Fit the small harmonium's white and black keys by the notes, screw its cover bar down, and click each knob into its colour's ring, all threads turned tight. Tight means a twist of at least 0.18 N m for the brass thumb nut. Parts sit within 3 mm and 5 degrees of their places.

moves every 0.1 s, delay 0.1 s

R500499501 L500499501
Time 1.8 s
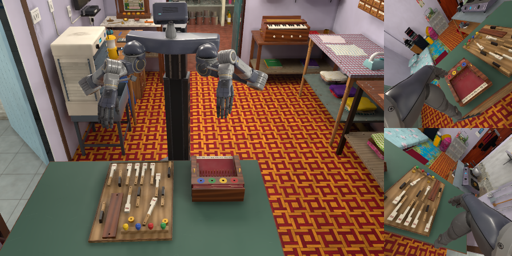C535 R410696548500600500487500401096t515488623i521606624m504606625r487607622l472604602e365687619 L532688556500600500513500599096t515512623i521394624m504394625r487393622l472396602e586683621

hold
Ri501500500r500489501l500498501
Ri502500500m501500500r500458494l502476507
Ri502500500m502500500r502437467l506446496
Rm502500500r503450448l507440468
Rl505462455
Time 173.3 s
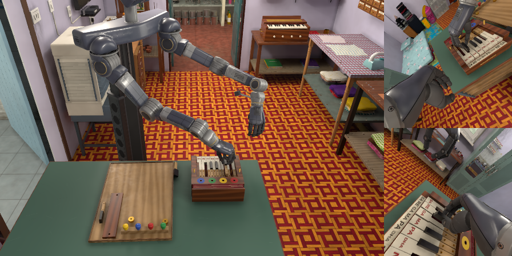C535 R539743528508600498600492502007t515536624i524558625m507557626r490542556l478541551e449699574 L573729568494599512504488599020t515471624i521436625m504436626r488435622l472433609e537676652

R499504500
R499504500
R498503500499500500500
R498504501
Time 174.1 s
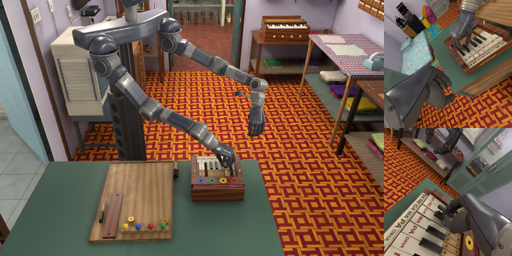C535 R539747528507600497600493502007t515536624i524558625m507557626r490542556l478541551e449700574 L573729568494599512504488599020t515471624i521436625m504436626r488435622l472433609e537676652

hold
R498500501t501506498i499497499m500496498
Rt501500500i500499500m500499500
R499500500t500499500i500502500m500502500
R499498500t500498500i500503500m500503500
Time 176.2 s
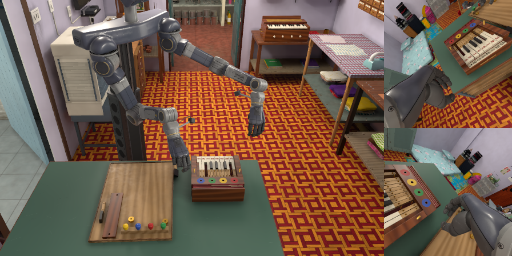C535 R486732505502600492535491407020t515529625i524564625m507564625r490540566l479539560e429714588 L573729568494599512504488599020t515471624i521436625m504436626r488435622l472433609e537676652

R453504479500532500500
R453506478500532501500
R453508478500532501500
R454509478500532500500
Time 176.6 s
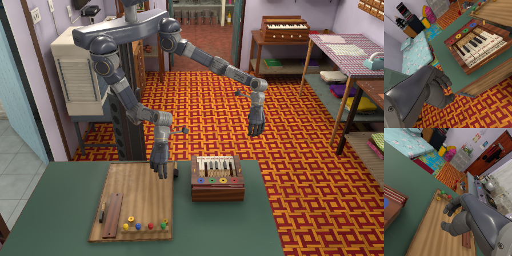C535 R466734496498600492487491401020t515529625i524564625m507564625r490540566l479539560e429714588 L573729568494599512504488599020t515471624i521436625m504436626r488435622l472433609e537676652

R454511478500532500500
R453512478500532500500
R454513478500532499500
R454514478500531500500
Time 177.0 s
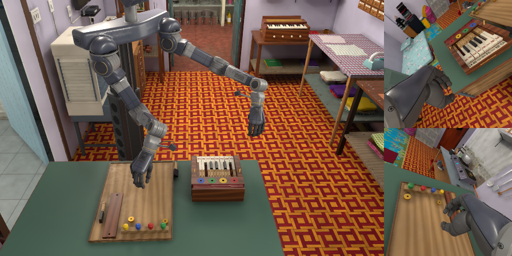C535 R445739487495600494442492419020t515529625i524564625m507564625r490540566l479539560e433712584 L573729568494599512504488599020t515471624i521436625m504436626r488435622l472433609e537676652

R454515479500531500500
R453515479500531500500
R455514479500531500500e512482462
R457512480500529500500e508480460
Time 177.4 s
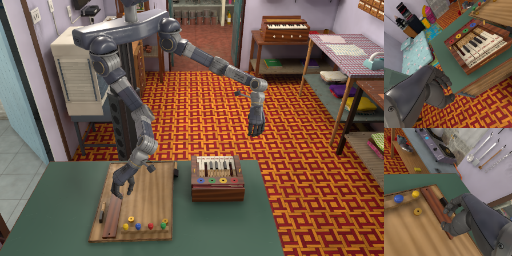C535 R425746478493600497411493455020t515529625i524564625m507564625r490540566l479539560e439707572 L573729568494599512504488599020t515471624i521436625m504436626r488435622l472433609e537676652

R465510484499523500500
R473508489499518500500
R483504493500512500500
R489502496500507500500
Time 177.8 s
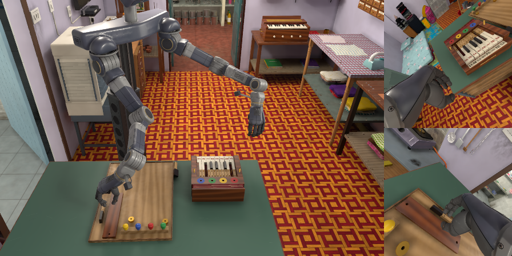C535 R411750472493600499401493486020t515529625i524564625m507564625r490540566l479539560e439700557 L573729568494599512504488599020t515471624i521436625m504436626r488435622l472433609e537676652

R494501498500504500500
R496501499
R498500500500501500500
R498500501
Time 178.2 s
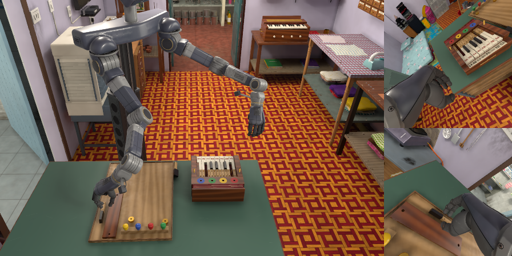C535 R408751470493600500401493492020t515529625i524564625m507564625r490540566l479539560e438698552 L573729568494599512504488599020t515471624i521436625m504436626r488435622l472433609e537676652

hold
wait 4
R500500501
hold
hold
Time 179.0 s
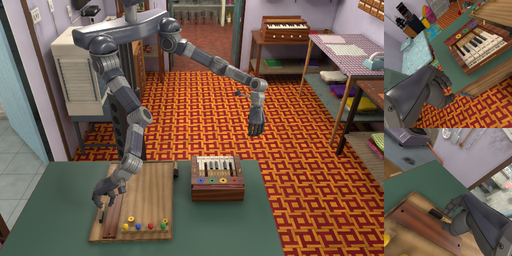C535 R408751470493600500401493492020t515529625i524564625m507564625r490540566l479539560e438698552 L573729568494599512504488599020t515471624i521436625m504436626r488435622l472433609e537676652

hold
R496501500
R492505498
R488508496
R486509495
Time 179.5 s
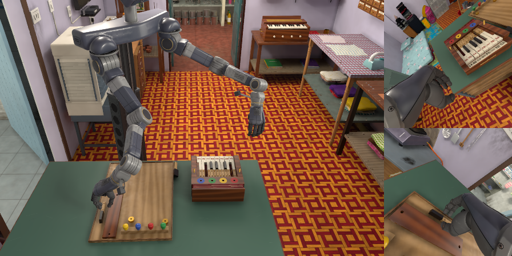C535 R407753470493600500401493492020t515529625i524564625m507564625r490540566l479539560e437698551 L573729568494599512504488599020t515471624i521436625m504436626r488435622l472433609e537676652

R488508496
R492506498
R496507500
R498508501
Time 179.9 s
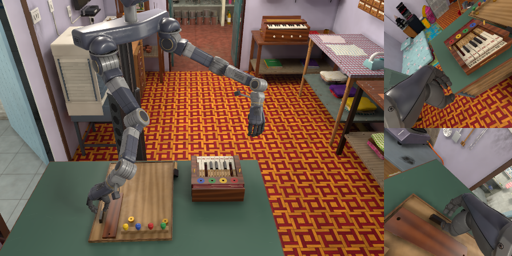C535 R402756468493600500401493492020t515529625i524564625m507564625r490540566l479539560e435698549 L573729568494599512504488599020t515471624i521436625m504436626r488435622l472433609e537676652

R499510501
R499510501
R500508501
R500506500
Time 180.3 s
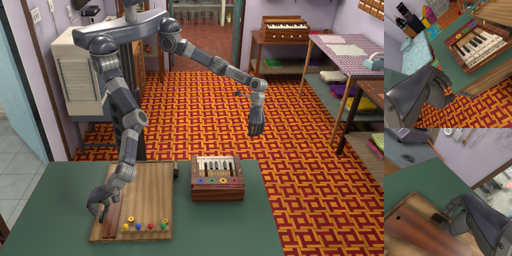C535 R402761468493600500401493492020t515529625i524564625m507564625r490540566l479539560e433699549 L573729568494599512504488599020t515471624i521436625m504436626r488435622l472433609e537676652

hold
R499500501
hold
hold
Rt500506500i500495500m500496500
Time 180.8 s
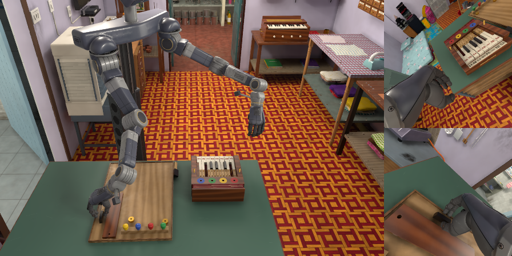C535 R402763468493600500401493492020t515529625i524564625m507564625r490540566l479539560e433699548 L573729568494599512504488599020t515471624i521436625m504436626r488435622l472433609e537676652

hold
Rt500506500i500494500m500496501
Rt500506500i500494500m500495501
Rt500501500i500499500m500495500
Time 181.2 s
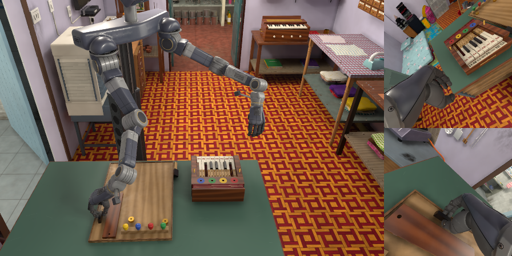C535 R402763468493600500401493492010t515535625i524559626m507560626r490540566l479539560e433699548 L573729568494599512504488599020t515471624i521436625m504436626r488435622l472433609e537676652

Rm500493499
Rt500507498i499495499m499497499
Rt501513496i499493498m499497498r500500498l500501498
Rt501518494i498492497m499495497r500500497l501500497
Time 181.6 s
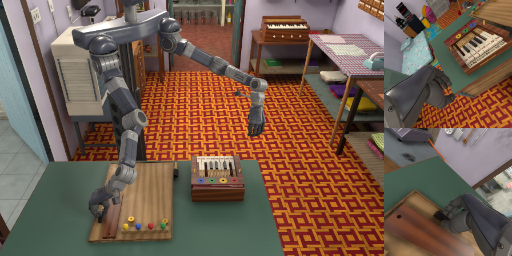C535 R402763468493600500401493492008t515534625i524557626m507557626r490540566l479539560e433699548 L573729568494599512504488599020t515471624i521436625m504436626r488435622l472433609e537676652

Ri498492497r500500497l501500497
R499498501t502516495m500493497r500500497l501501497
R499497501t502515495r500500497l501500497
R499493501r500500497l500500498
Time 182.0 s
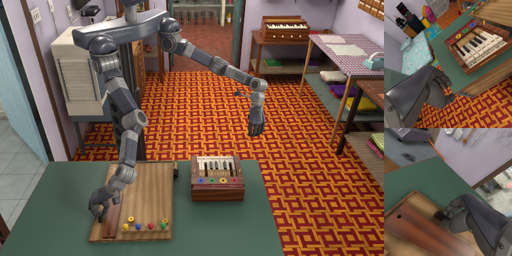C535 R402762468493600500401493492007t515536625i524557626m507557626r490540562l479540556e433699548 L573729568494599512504488599020t515471624i521436625m504436626r488435622l472433609e537676652

R500486501r500500497l500500498
R503479503499498499500
R507472505499494499500r500501497l500501498e512501513
R516472511500487500500
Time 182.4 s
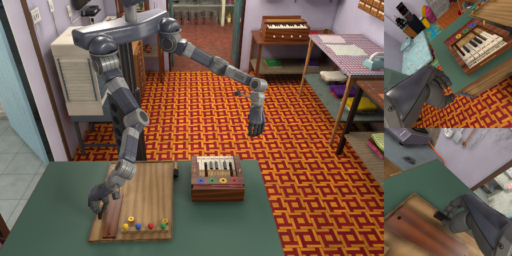C535 R403756468494600499401494490007t515536625i524557626m507557626r490540559l479540553e434699550 L573729568494599512504488599020t515471624i521436625m504436626r488435622l472433609e537676652

R527476518500478501500
R535480522500472500500r499501499l500501499
R538482523500470500500
R538483523500469500500
